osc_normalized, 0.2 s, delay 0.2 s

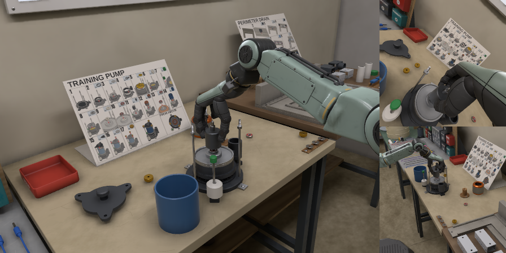R 538 42 144, 0 0 -100, 97 23 0, 37, tips 20 27 148, 31 83 151, 8 83 149, -13 52 68. Base. Camera -97 508 516, 78 -48 -40, -54 -84 -6

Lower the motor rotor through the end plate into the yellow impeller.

[0.000, 0.000, -0.029, 0.000, 0.000, 0.000, 0.62, 0.000, 0.000, 0.000, 0.000, 0.000, 0.000, 0.000, 0.000, 0.000, 0.000, 0.000, 0.000, 0.000, 0.000, 0.000]
